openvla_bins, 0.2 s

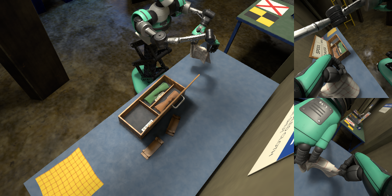R 473 -368 1452, -3 56 83, 74 -54 40, 0, tips 16 42 125, 22 52 126, 5 46 124, -12 47 121, -28 49 109. L 367 -454 1508, -5 55 83, 70 -58 42, 0, tips 12 -59 117, 20 -51 122, 3 -65 124, -12 -58 121, -27 -60 109. Base. Camera 2069, 2 -57 -82

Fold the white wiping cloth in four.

128 128 128 128 128 128 0 128 128 128 128 128 128 128 128 128 128 128 128 128 128 128 128 128 128 128 128 128 0 128 128 128 128 128 128 128 128 128 128 128 128 128 128 128 128 88 128
